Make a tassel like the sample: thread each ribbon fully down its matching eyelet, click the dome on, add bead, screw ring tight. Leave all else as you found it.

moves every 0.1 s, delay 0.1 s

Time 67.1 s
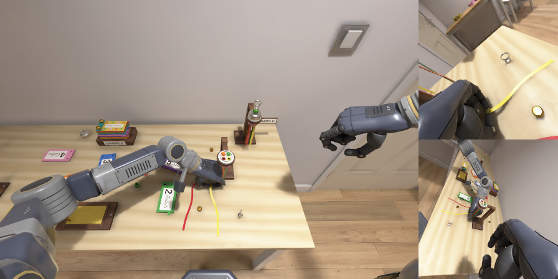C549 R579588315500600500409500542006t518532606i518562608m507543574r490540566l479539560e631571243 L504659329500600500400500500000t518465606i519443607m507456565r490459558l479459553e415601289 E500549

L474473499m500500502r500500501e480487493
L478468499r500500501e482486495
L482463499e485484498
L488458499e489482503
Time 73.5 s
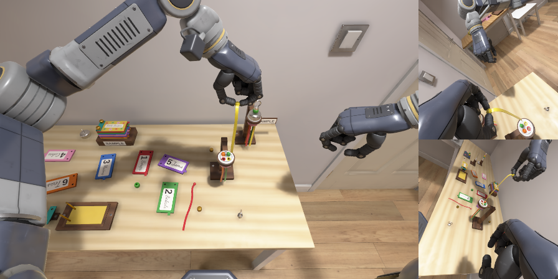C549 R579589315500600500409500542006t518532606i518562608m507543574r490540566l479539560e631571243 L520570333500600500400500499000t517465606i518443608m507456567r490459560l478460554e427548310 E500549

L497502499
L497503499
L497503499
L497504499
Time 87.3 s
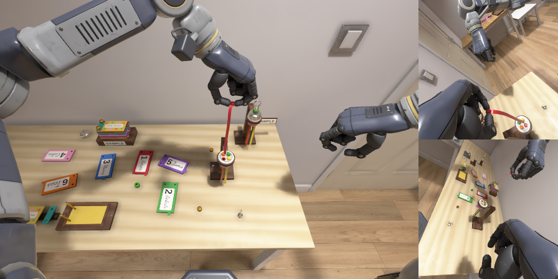C549 R579589315500600500409500542006t518532606i518562608m507543574r490540566l479539560e631571243 L517569333500600500400500499000t517465606i518443608m507457568r490459560l478459555e422535305 E500549

hold
hold
hold
hold
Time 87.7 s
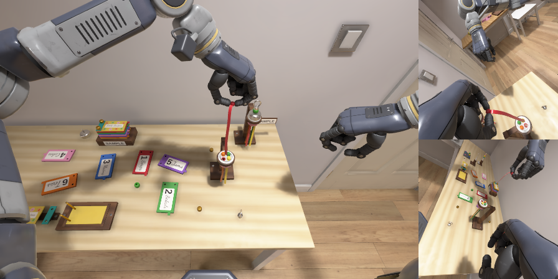C549 R579589315500600500409500542006t518532606i518562608m507543574r490540566l479539560e631571243 L517569333500600500400500499000t517465606i518443608m507457568r490459560l478459555e422536305 E500549

hold
hold
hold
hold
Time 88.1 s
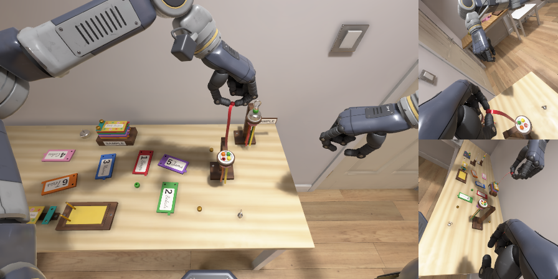C549 R579589315500600500409500542006t518532606i518562608m507543574r490540566l479539560e631571243 L517569333500600500400500499000t517465606i518443608m507457568r490459560l478459555e422536305 E500549

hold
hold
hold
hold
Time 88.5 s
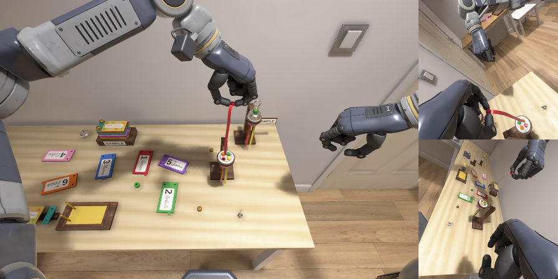C549 R579589315500600500409500542006t518532606i518562608m507543574r490540566l479539560e631571243 L517569333500600500400500499000t517465606i518443608m507457568r490459560l478459555e422536305 E500549

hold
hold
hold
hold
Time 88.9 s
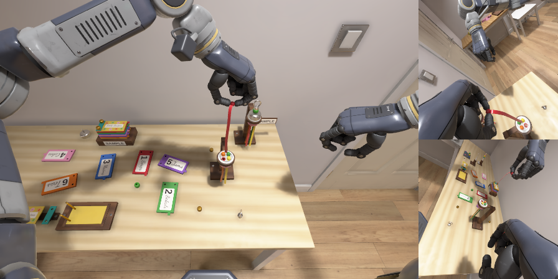C549 R579589315500600500409500542006t518532606i518562608m507543574r490540566l479539560e631571243 L517569333500600500400500499000t517465606i518443608m507457568r490459560l478459555e422536305 E500549

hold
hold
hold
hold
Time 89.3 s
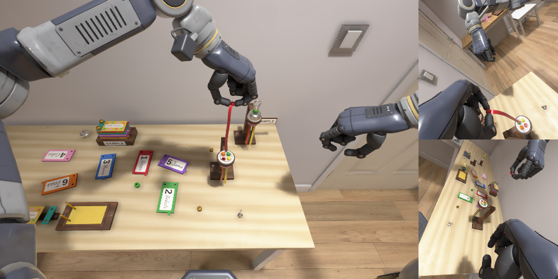C549 R579589315500600500409500542006t518532606i518562608m507543574r490540566l479539560e631571243 L517569333500600500400500499000t517465606i518443608m507457568r490459560l478459555e422536305 E500549

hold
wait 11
L499500499
L498501499
L498501499
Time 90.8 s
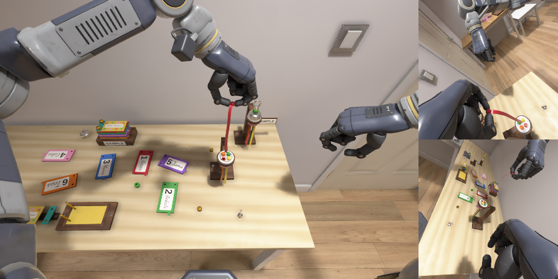C549 R579589315500600500409500542006t518532606i518562608m507543574r490540566l479539560e631571243 L517570333500600500400500499000t517465606i518443608m507457568r490459560l478459555e422536305 E500549

L497502499
L497503499e499498499
L497503499e499498499
L497504499
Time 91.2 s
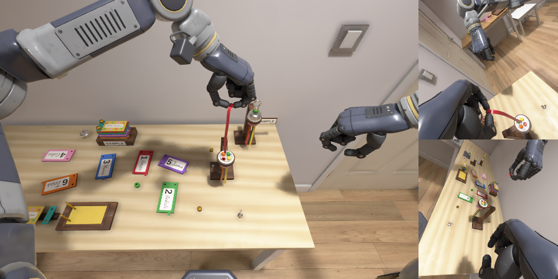C549 R579589315500600500409500542006t518532606i518562608m507543574r490540566l479539560e631571243 L517571333500600500400500499000t517465606i518443608m507457568r490459560l478459555e421536304 E500549

L497505499
L497506499
L498507499
L498507499
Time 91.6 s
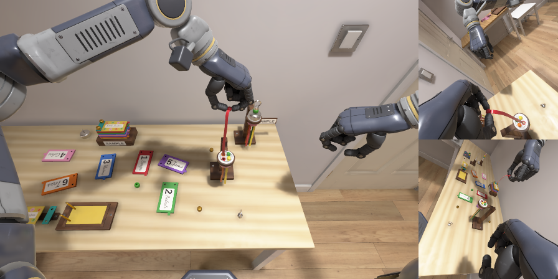C549 R579589315500600500409500542006t518532606i518562608m507543574r490540566l479539560e631571243 L516574333500600500400500499000t517465606i518443608m507457568r490459560l478459555e420537304 E500549

L499508499
L499510498
L499511498501500500500
L499511499503500500500
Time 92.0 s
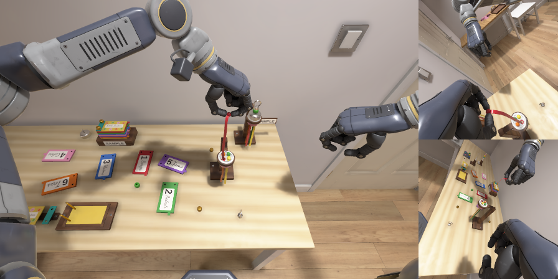C549 R579589315500600500409500542006t518532606i518562608m507543574r490540566l479539560e631571243 L516578333500600500400500499000t517465606i518443608m507457568r490459560l478459555e420539305 E500549

L499513498505500500500
L498516497510500500500e492497495
L498519496515500500500
L499522495518500500500
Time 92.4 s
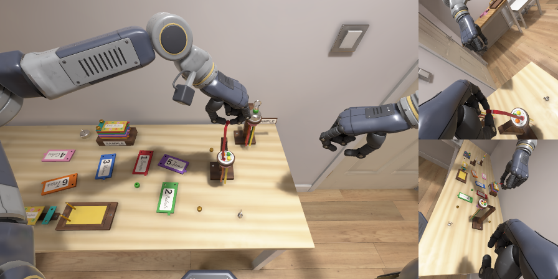C549 R579589315500600500409500542006t518532606i518562608m507543574r490540566l479539560e631571243 L515585333500599512400500499000t517465606i518443608m507457568r490459560l478459555e417540303 E500549

L499524495520500500500
L499525495520500500500
L498526494519500500500
L498525494518500500500
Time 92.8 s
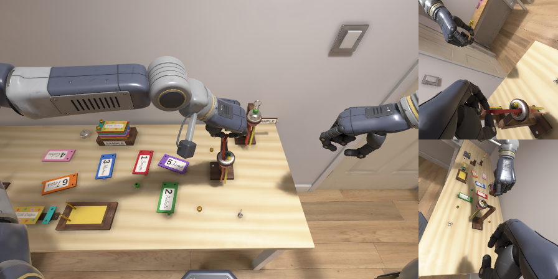C549 R579589315500600500409500542006t518532606i518562608m507543574r490540566l479539560e631571243 L515596332499592540400499499000t517465606i518443608m507457568r490459560l478459555e414536301 E500549

L498523494518500500500
L499522494518500500500
L499520495518500500500
L499516497517500499500
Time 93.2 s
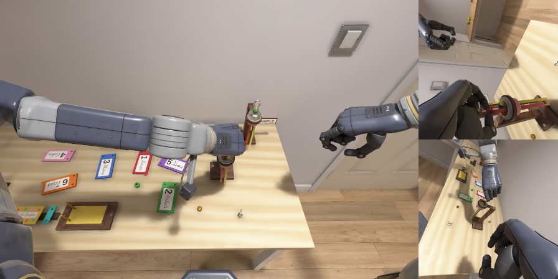C549 R579589315500600500409500542006t518532606i518562608m507543574r490540566l479539560e631571243 L515606331499578563400499499000t517465606i518443608m507457568r490459560l478459555e415540302 E500549

L499512497514500499500
L499508497510500500500
L500505498506500500500e503512502
L500502499503500500500
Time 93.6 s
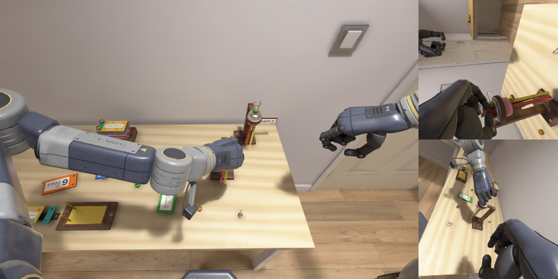C549 R579589315500600500409500542006t518532606i518562608m507543574r490540566l479539560e631571243 L515611330499565576400500499000t517465606i518443608m507457568r490459560l478459555e415556305 E500549

hold
hold
hold
hold
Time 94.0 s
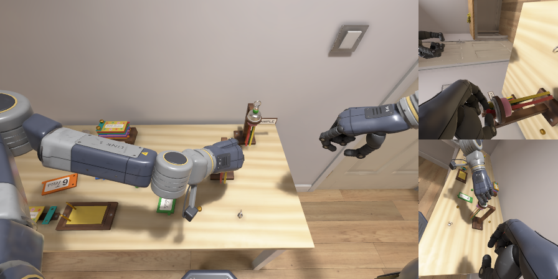C549 R579589315500600500409500542006t518532606i518562608m507543574r490540566l479539560e631571243 L515611330499564577400500499000t517465606i518443608m507457568r490459560l478459555e415557305 E500549

L499500500
hold
L499500500
hold
